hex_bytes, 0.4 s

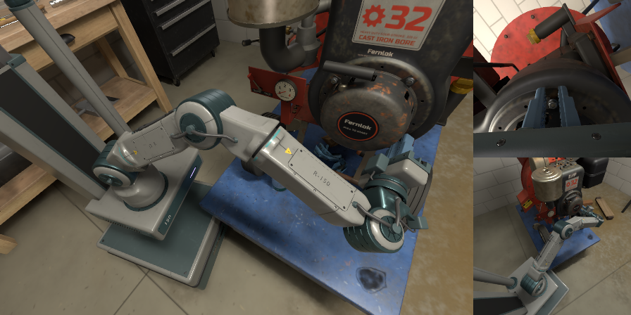R 302 400 309, 57 0 82, -38 89 26, 15. Base. Camera 775, -12 78 61, 99 15 0

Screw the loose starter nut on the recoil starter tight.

7967F77F98047FE755DD1800800800
